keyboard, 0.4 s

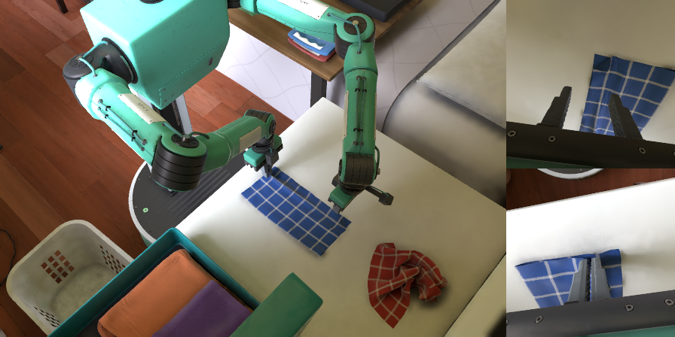R -44 1274 877, 6 100 -6, 69 0 72, 4. L 161 1207 725, -6 98 18, -69 9 -72, 50. Base. Camera 2059, -6 82 57, 100 7 0

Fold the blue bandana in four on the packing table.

R> r1 x4
